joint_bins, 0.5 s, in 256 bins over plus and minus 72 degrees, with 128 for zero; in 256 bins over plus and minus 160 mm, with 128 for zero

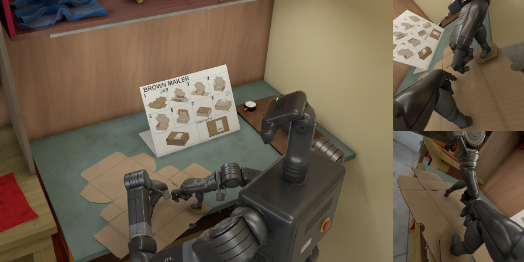R joints 16 28 -41 121 17 -58 23, 408 -33 866, 22 23 -95, 81 50 30, 30, tips 15 16 107, 16 78 108, 6 44 75, -10 40 66, -22 39 60. L joints 42 18 -41 87 61 -78 -36, 478 31 863, 1 1 -100, -23 97 1, 70, tips 15 10 122, 15 -106 124, 6 -44 75, -10 -40 66, -21 -39 60. Torso joints 327. Base. Camera -401 859 2097, 52 -61 -59, -75 -67 3

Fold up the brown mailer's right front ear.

133 144 140 142 149 120 127 81 128 128 128 128 128 128 128 128 128 128 128 128 128 128 128 128 128 128 128 128 128 128 145 129 128 128 128 128 128 128 128 128 128 128 128 128 128 128 128 128 128 128
